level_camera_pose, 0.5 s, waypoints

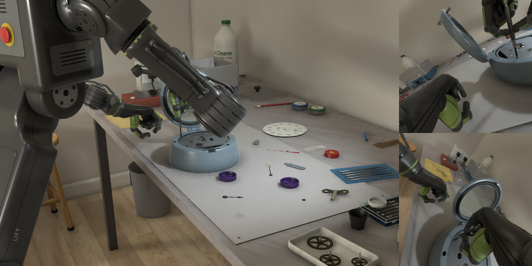R -73 436 1382, 2 100 6, 21 -6 98, 0, tips 17 35 106, 19 53 108, 6 45 62, -10 43 56, -22 42 51. L -172 528 1507, 37 93 -1, -79 31 -53, 3, tips 17 -34 107, 18 -60 107, 6 -43 74, -10 -40 66, -21 -39 59. Base. Camera 554, -1 33 94, 100 4 0
R482609596502600506521494598000t500500500i500500500m500500500r500500500l500500500 L457632627537593499421531447003t500500500i500500500m500500500r500500500l500500500 B500500500

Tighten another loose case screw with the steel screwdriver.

R482609596506600502584494554000t502512494i502488492 Lm500500499
